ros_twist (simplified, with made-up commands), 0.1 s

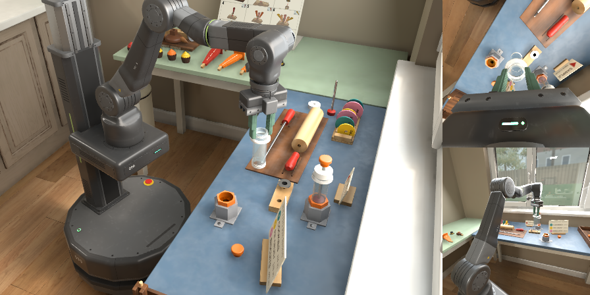R 684 -27 226, -1 0 -100, 46 89 0, 37. Camera 1196 -822 852, -51 63 -58, 78 63 0

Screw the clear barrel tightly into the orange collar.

twist: {linear: {x: -0.040, y: -0.213, z: -0.042}, angular: {x: -0.05, y: -0.05, z: 0.20}}
gripper: {position: 0.031}
